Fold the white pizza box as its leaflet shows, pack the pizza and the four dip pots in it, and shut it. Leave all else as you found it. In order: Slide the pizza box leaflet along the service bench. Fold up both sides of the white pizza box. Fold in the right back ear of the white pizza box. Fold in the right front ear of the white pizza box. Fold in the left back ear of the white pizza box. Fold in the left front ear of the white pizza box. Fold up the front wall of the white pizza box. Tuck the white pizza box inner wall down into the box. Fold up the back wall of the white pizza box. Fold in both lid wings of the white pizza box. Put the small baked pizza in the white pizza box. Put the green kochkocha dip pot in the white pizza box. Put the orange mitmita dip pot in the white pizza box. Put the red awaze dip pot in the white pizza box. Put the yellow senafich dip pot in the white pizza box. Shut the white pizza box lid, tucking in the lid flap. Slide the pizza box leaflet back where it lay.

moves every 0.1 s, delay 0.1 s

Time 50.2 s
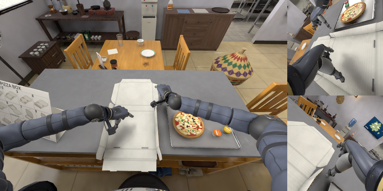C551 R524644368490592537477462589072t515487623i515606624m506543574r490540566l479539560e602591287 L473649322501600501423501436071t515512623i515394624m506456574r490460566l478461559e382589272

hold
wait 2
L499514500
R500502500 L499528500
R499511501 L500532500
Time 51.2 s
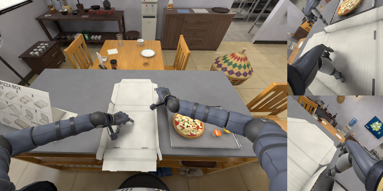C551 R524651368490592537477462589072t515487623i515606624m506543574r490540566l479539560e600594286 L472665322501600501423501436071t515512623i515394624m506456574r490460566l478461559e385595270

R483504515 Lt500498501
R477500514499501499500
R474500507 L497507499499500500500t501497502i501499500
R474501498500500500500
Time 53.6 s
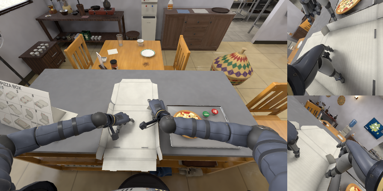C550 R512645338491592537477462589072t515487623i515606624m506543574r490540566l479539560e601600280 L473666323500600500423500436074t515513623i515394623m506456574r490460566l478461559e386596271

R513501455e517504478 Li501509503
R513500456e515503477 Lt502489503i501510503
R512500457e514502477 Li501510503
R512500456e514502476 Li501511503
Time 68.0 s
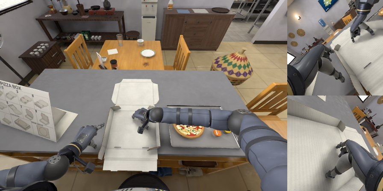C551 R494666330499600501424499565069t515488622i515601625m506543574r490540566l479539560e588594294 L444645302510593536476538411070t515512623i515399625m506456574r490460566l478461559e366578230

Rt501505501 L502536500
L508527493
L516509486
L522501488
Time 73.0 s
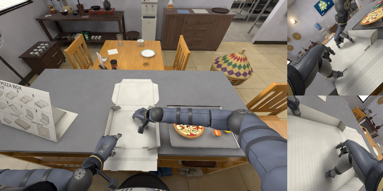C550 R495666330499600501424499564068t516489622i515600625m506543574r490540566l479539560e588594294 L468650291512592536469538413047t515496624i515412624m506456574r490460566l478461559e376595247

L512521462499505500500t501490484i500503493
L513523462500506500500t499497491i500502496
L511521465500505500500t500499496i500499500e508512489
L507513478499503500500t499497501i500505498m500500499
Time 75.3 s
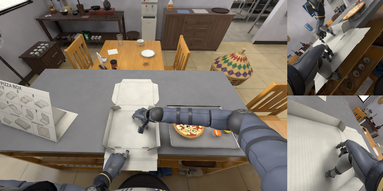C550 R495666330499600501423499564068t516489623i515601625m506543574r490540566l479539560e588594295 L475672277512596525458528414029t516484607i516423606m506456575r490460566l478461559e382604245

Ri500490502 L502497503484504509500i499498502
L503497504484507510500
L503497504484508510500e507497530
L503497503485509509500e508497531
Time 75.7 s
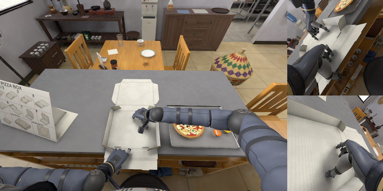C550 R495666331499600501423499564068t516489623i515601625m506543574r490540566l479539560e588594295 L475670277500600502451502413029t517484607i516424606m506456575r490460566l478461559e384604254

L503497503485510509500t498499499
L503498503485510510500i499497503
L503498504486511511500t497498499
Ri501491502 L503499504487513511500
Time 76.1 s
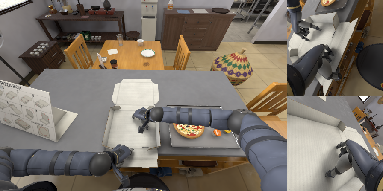C550 R495666331499600501423499564068t516489623i515601625m506543574r490540566l479539560e588594295 L476667277486598483441478422029t518484607i516424606m506456575r490460566l478461559e388602266

L503499505488513511500t497498499i499496503
L503499506488513511500
L503499507489514511500i499495503
L503500508491515510500t497498498i499494502
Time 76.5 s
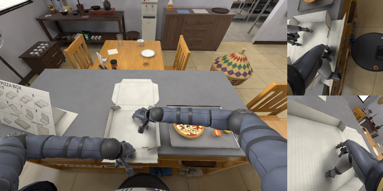C550 R495666331499600501424499564068t516489623i515601625m506543574r490540566l479539560e588594295 L476666278468590472434457439028t516484607i516425608m506456575r490460566l478461559e395601277

L503500512493516508500i499493502
L504500516495516506500i499491501
L503500514498511503500
L502501509499504502500i499491501
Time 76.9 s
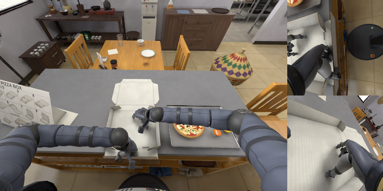C550 R495666331500600501424499565068t516489623i515601625m506543574r490540566l479539560e588594295 L476664282453584473427446458027t516483607i516426609m506456575r490460566l478461559e401600285

Li499493500
Lt498499498
hold
hold
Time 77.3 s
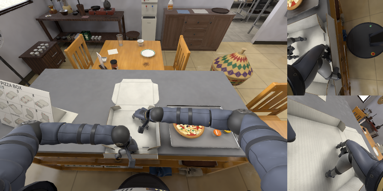C550 R495666331500600501424499565068t516489623i515601625m506543574r490540566l479539560e588594295 L476664283452584475426445461028t516483607i516422608m506456575r490460566l478461559e402599286

Lt498500499
L501501504501500498500
L501498502504499492500t498501499
L501495499507497487500i500498500
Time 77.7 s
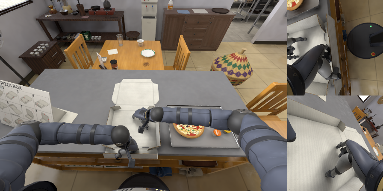C550 R495666331499600501424499565068t516489623i515601625m506543574r490540566l479539560e588594295 L476663283453585476425447461030t516483606i515419608m506456575r490460566l478461559e401599286

L501493498509497485500i500504499
L500492497509498484500i501505499
L500492498509498484500i501505499
L500493497509496485500
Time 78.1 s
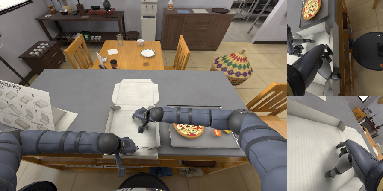C550 R495666331499600501424499564068t516489623i516601625m506543574r490540566l479539560e588594295 L477661281474595486417470452030t515483606i516420608m506456575r490460566l478461559e390597276

L499495495509495485500t499501499i500501500
L497496492510494486500
L496497489510492488500t500501499
L496498487510490488500
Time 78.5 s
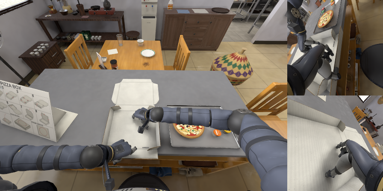C550 R495666330499600501424499564068t517489623i516601625m506543574r490540566l479539560e588594295 L477658279496600499417497444028t515483606i516423607m506456575r490460566l478461559e380594262

L496498487510490488500e488496465
Ri499491502 L496498488510490488500
L496499488510490488500t501501500
L496500488511491489500
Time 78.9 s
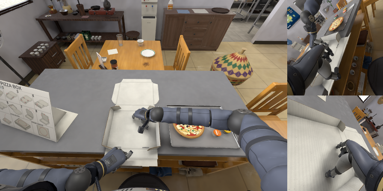C550 R495666330499600501424499564068t516489623i516601625m506543574r490540566l479539560e588594295 L476657274514598515428520433028t515483606i516422607m506456575r490460566l478461559e374593246

L496499488511491489500
Ri500491502 L497499490512493493500
L498502495514497502500
L498505498515500508500
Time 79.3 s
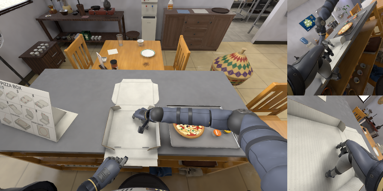C550 R495666330499600501423499564068t516489623i515600625m506543574r490540566l479539560e588594295 L475656268524591534442542430029t516483607i516422607m506456575r490460566l478461559e374593234

L497506499515501511500
L496505499515501511500
L496505500515501511500
L496506499515502511500
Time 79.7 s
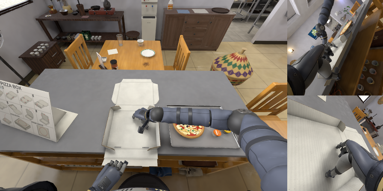C550 R495666330499600501423499564068t516489623i515600625m506543574r490540566l479539560e588594295 L473658268512583554435548441029t516483607i516422607m506456575r490460566l478461559e376597229

L497507499515502511500
L498508500512503511500
L499510501507507512500
Ri501491502 L501512502504511513500
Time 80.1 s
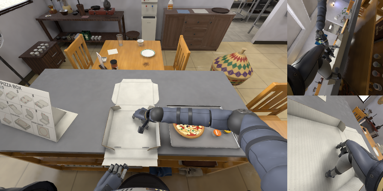C550 R495666330499600501423499564068t516489623i515600625m506543574r490540566l479539560e588594295 L471660267501571571425547454029t516483607i516422607m506456575r490460566l478461559e379601227

L501513503502512513500e498499510
L502513503502512513500e499499511
L502513502501512514500
L502513502501512514500
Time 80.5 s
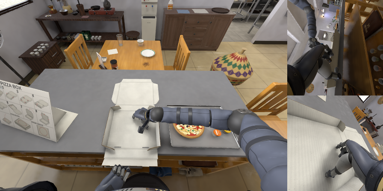C550 R495666330499600501424499564068t517489623i516600625m506543574r490540566l479539560e588594294 L472665268500567574410532471029t516483607i516422607m506456575r490460566l478461559e379601230

Ri500491502 L502513502501513513500
L502513502501513513500
L502513502502512513500
L502510502501510511500
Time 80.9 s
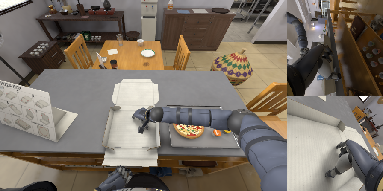C550 R495666330499600501424499564068t517489623i516600625m506543574r490540566l479539560e588594294 L473671268500565576401513490029t516483607i516422607m506456575r490460566l478461559e379601233

hold
L500501501500501501500
hold
hold
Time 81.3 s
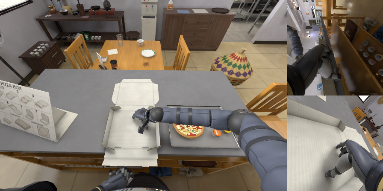C550 R495666330499600501424499564068t516489623i516600625m506543574r490540566l479539560e588594294 L473674268501564577400503499029t516483607i516422607m506456575r490460566l478461559e379602234

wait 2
Ri500492502
hold
L500500502
L500500509501500500500
Ri500493501 L500500519502500500500
Ri500494501 L500501524503500500500
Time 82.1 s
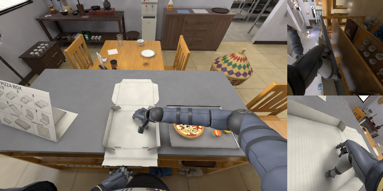C550 R495666331499600501424499564067t516489623i515600625m506543574r490540566l479539560e588594295 L473674271501563578400503499029t516483607i516422607m506456575r490460566l478461559e379602234

L499501526504499500500
Ri500494501 L498505531503499501500l501500502
L498507534502499502500
L497503529501498501500
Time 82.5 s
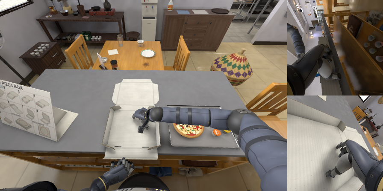C550 R495666331500600501424500565066t515490623i515600625m506543574r490540566l479539560e587594296 L474672281502557582400504500029t516483607i516422607m506456575r490460566l476461559e380602238

Ri501493502 L499492516501499500500l503500501
L499484511503499501500l501500500e496495506
Ri501492502 L499483511505499501500
Ri502492502 L499484512505499500500m500500499r499500500
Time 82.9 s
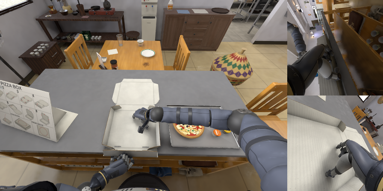C550 R495666331500600501424499565066t516490623i514600625m506543574r490540566l479539560e588594295 L473668285501553585400503500029t516483607i516422607m506456575r490460566l479461560e379601239

L500484514505499500500
L500486516506499500500
L500488517507499499500
Ri502492502 L499490515506497494500i498501500
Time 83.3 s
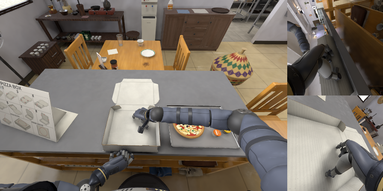C550 R495666331500600501424499565066t517490623i515600625m506543574r490540566l479539560e588594295 L473662289501546589400502499029t516483607i517423607m506456574r489460566l479461560e379600240

L499492510502493487500r501500500
L499494506499491483500i498500501
L499495505499491482500
Ri502492502 L498496505499491483500
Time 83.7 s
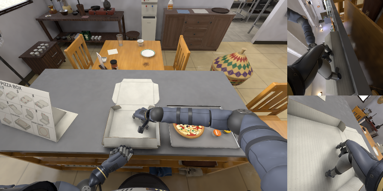C550 R495666331500600501424499565066t517490623i515600625m506543574r490540566l479539560e588594295 L473659292501544590403521490028t516483607i516424607m506456574r490460566l479461560e379601239

L498497505499491483500i498498502
L497498506499491483500i498497502
Ri503493501 L497498506498491483500
L497497507498491483500
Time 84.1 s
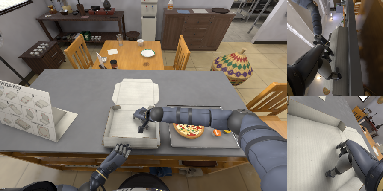C550 R495666331500600501424499565066t517490623i515600625m506543574r490540566l479539560e588594295 L472657293501545589413545478028t516483607i516423608m506456574r490460566l479461560e381604237

L497498506498490483500
L496499506497490484500
Ri502492502 L496498505497491484500e506507500
Ri502491502 L496499505498491484500i499499500
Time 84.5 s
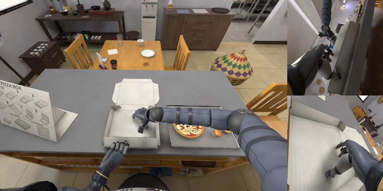C550 R495666331500600501424499565066t517490623i516600625m506543574r490540566l479539560e588594295 L470656295500548588431564465029t516483607i516422608m506456574r490460566l479461560e383607235

L496499505498490484500
L496499505498490484500i499500500
L495500505498490484500
L495500505498490484500i499501499
